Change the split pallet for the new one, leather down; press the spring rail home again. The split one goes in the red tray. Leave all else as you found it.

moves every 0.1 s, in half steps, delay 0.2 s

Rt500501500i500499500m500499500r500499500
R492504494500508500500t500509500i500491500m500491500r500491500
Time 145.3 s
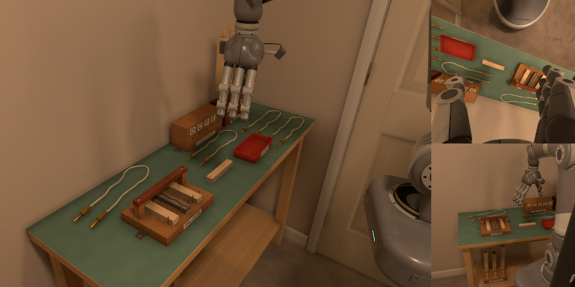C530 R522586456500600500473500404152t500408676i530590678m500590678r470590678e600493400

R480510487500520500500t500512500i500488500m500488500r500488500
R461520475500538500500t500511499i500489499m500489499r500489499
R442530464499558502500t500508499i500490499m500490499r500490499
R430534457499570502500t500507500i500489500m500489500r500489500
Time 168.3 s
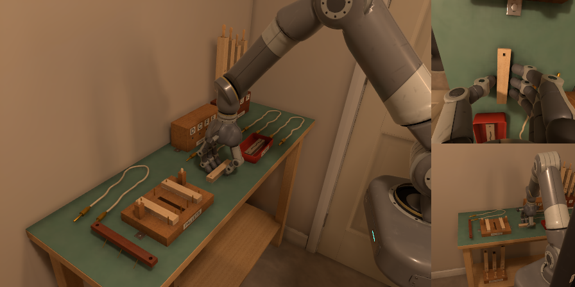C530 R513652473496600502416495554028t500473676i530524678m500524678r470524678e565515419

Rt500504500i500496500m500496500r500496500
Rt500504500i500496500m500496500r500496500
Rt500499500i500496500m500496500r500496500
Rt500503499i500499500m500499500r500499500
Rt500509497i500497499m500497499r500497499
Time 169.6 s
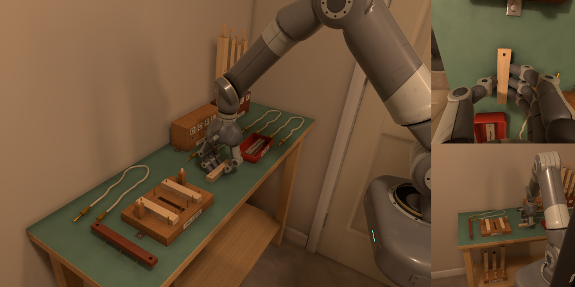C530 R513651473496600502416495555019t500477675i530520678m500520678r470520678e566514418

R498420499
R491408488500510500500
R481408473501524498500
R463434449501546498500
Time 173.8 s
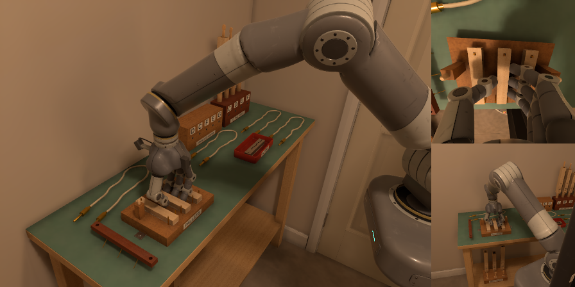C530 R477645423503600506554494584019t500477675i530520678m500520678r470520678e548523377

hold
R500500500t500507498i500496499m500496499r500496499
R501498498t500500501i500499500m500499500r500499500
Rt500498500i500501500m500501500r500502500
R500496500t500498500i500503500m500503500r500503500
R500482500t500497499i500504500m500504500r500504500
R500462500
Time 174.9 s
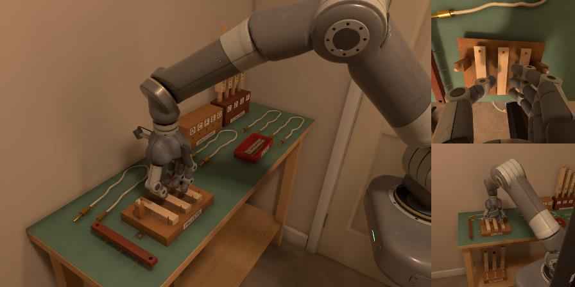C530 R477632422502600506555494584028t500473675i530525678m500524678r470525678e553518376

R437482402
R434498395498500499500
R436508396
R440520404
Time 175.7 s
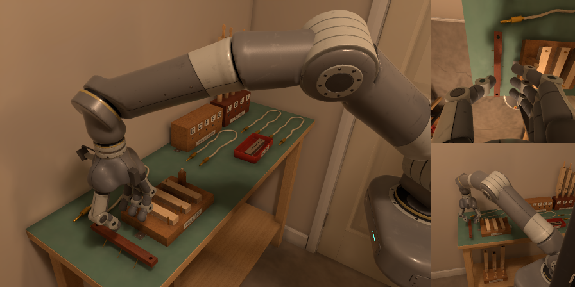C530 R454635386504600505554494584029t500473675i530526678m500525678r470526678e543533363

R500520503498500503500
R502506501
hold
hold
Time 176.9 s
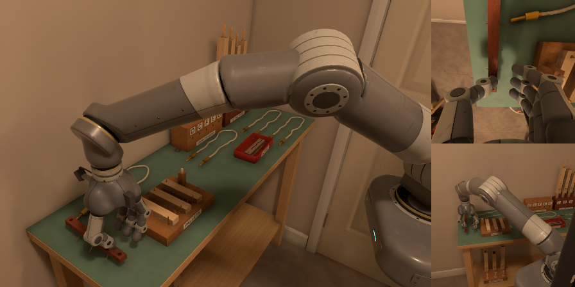C530 R452643384500600502555498583024t500478672i530526678m500526678r470526678e540537363

Rt500490506
Rt500488506
Rt500487506
R504534505t500486506
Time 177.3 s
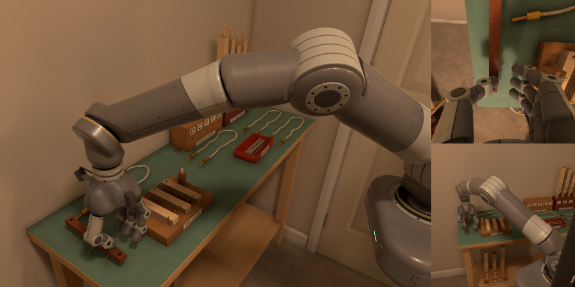C530 R452643384500600502555499584024t500478673i530526678m500526678r470526678e541537364

R504522505t500485506
R501506506t500484506
R484492505t500485505
R464484505
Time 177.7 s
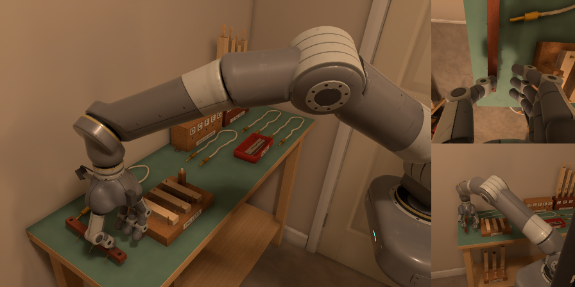C530 R452643385501600502555498583028t500473676i530526678m500526678r470526678e541536364

R446490512502502497500t500496501
R438502516t500506498
R446510512t500509497
R464508505t500508497
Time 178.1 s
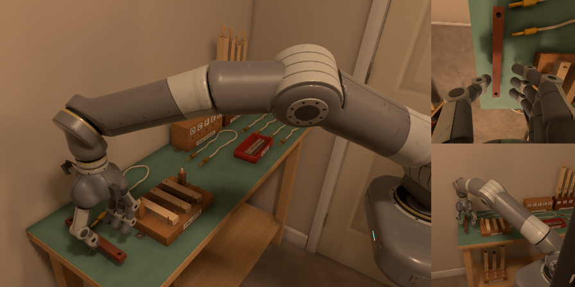C530 R442641387503600504556495583038t500464679i530526678m500526678r470526678e534548368

R483500502500502503500t500505498
hold
R499500502
R500500500500500500500
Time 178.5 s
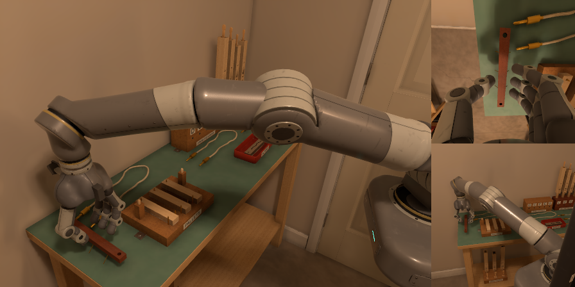C530 R437642388503600504557495582031t500471676i530526678m500526678r470526678e531554371

hold
hold
R499510502
R496518502
R496524502
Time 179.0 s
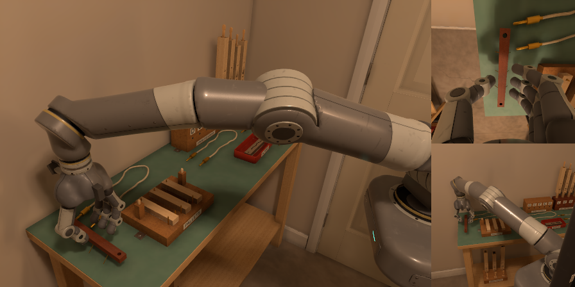C530 R437642388503600504557495582030t500472676i530526678m500526678r470526678e531554371

R500524500
R500518500
R500512500
hold
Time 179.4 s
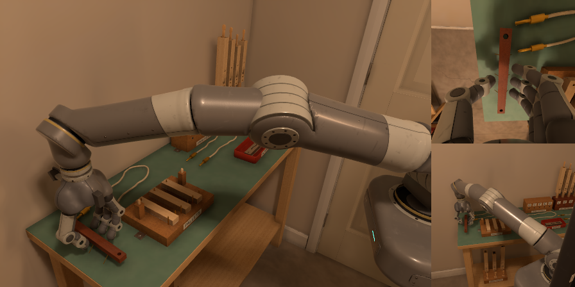C530 R436647388503600504557495582030t500472676i530526678m500526678r470526678e530557371

hold
hold
R500502500t500506500i500495500m500495500r500495500
hold
R500502500t500506500i500495500m500495500r500495500
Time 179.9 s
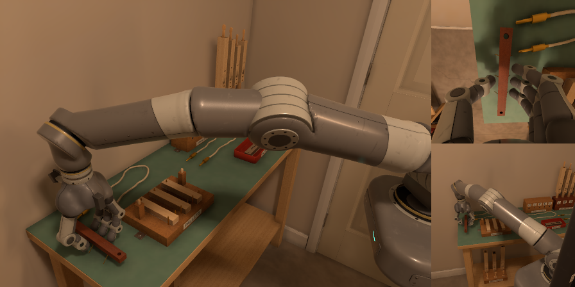C530 R436648388503600504557495582030t500472676i530525678m500525678r470525678e530557371

Rt500506500i500495500m500495500r500495500
Rt500506500i500495500m500495500r500495500
Rt500501500i500495500m500495500r500495500
Rt500507498i500497499m500497499r500497499
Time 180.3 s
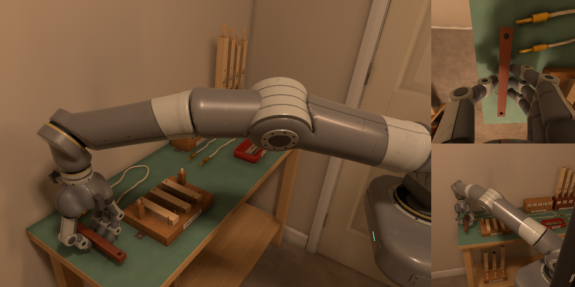C530 R436648388503600504557495582017t500479676i530520678m500519678r470519678e530558371

Rt500518492i500492496m500492496r500492496
Rt500529486i500487494m500487494r500487494
Rt500530484i500485494m500485494r500485494
Ri500484494m500484494
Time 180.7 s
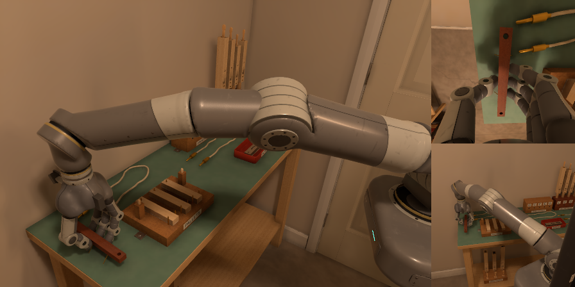C530 R436648388503600504557495582014t500480676i530518678m500518678r470518678e530558371

hold
R500496500r500484494
R500482500t500528486
R502464501
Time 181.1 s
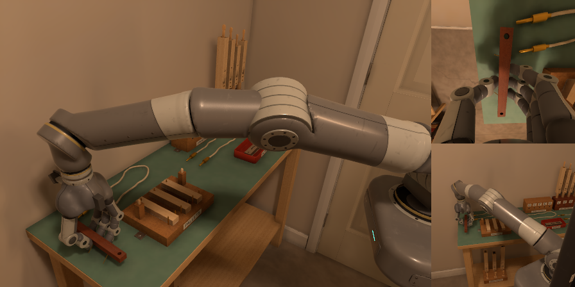C530 R436648388503600504557495582013t500481675i530518678m500518678r470518678e530557371

R502440501
R503422502500498500500
R514412515500482500500
R529410532500462500500
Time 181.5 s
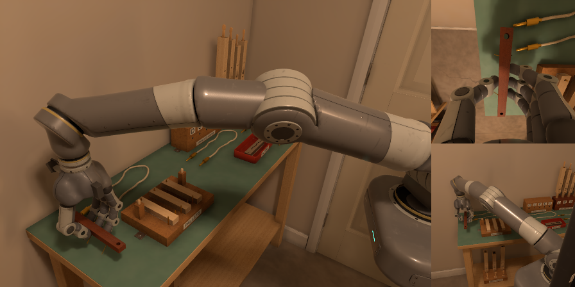C530 R436636388502600504556495583013t500481675i530518678m500518678r470518678e531552372

R547434551500442500500
R558464562501428498500
R562488567500422497500
R562498567498420499500
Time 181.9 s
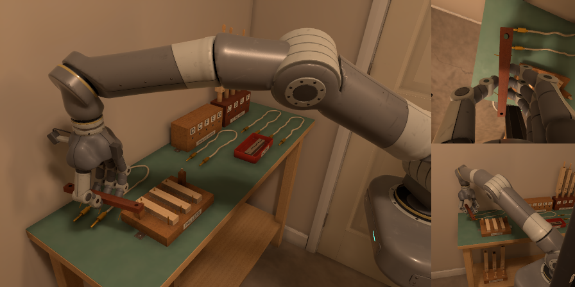C530 R446622398500600505518495598013t500481675i530518678m500518678r470518678e540534374

R564500568500420500500
R562498567501420498500
R562498567501420498500
R560504566500422500500
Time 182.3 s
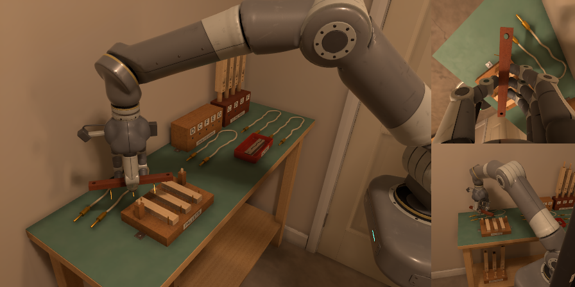C530 R459622413498600504458495591013t500481675i530518678m500518678r470518678e550520384

R553520555500434500500
R540538543500448500500
R522546524500470497500
R506536509
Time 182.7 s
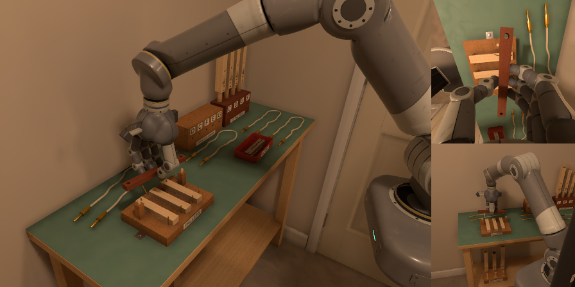C530 R471626426495600503419495558013t500481675i530518678m500518678r470518678e557514393

R500520500
hold
hold
hold
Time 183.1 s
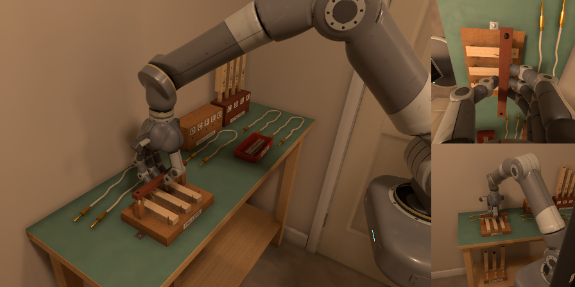C530 R472631427497600502416496555013t500481675i530518678m500518678r470518678e555516394

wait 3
R500502500500500503500
R503506500502500504500
R503508500502500504500
R501508498
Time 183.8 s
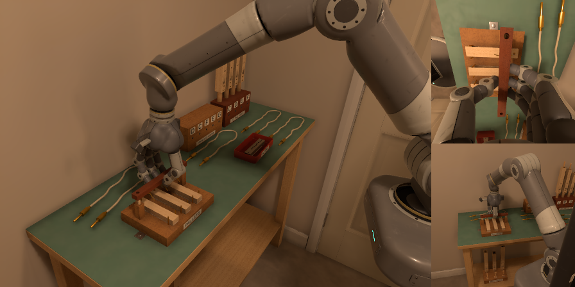C530 R472632427495600503417494555013t500481675i530518678m500518678r470518678e556515394

R500508500502500501500
R500508500
R503510500
R502510501
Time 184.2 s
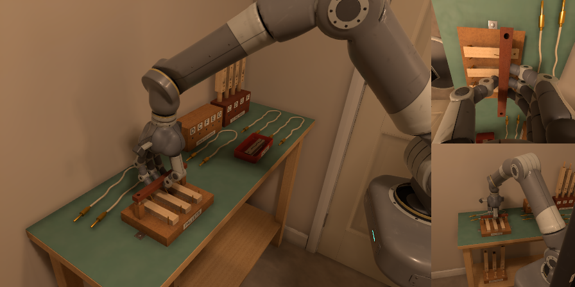C530 R472634426494600504417493555013t500481675i530518678m500518678r470518678e556515394

R502510501
R502510501
R502506501
hold
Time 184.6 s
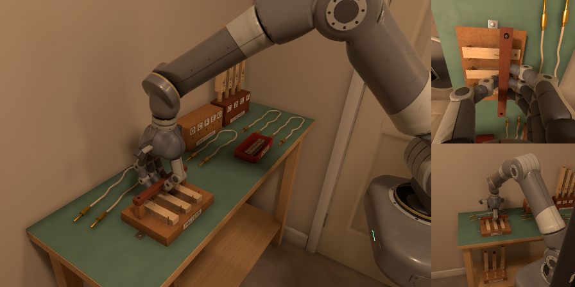C530 R472636426494600504417492555013t500481675i530518678m500518678r470518678e555516394

hold
R502506501
R502510501
R502516501
R502520501
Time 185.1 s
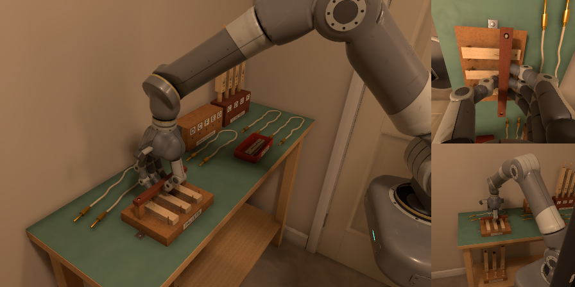C530 R472636426493600504417492555013t500481675i530518678m500518678r470518678e555516394

R502522501
R502526501
R502528501
hold
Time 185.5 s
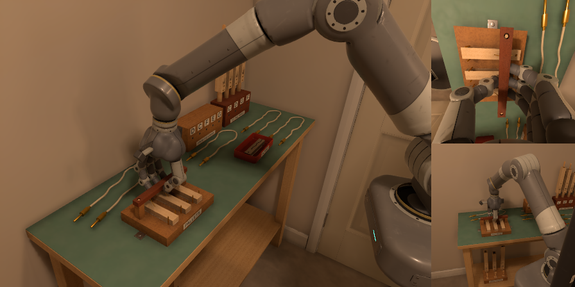C530 R472637426493600504417491555013t500481675i530518678m500518678r470518678e555516394

hold
R502516501
R502508501
R502502501
R502496501
hold
